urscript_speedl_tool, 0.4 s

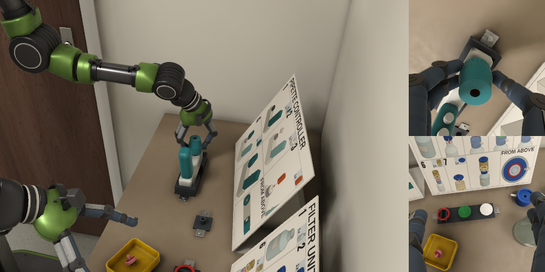R -148 583 440, 74 65 -19, -25 0 -97, 126, tips 0 -75 146, 12 74 147, -12 74 147. L -18 757 949, -1 100 1, 97 1 23, 34, tips 0 26 145, 12 -25 146, -12 -25 147. Base. Camera 828, 1 60 80, 100 -1 0

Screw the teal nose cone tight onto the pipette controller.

speedl(in_tool([0.000, 0.000, 0.000, 0.00, 0.00, 0.00]), a=5) # right
rq_move(0) # right
set_thumb([0.000, 0.000, 0.000]) # right
set_index([0.000, 0.000, 0.000]) # right
set_middle([0.000, 0.000, 0.000]) # right
speedl(in_tool([0.000, 0.000, 0.000, 0.00, 0.00, 0.01]), a=5) # left
rq_move(166) # left
set_thumb([0.000, 0.017, 0.001]) # left
set_index([0.000, -0.018, 0.002]) # left
set_middle([0.000, -0.019, 0.001]) # left
set_base([0.000, 0.000, 0.000])
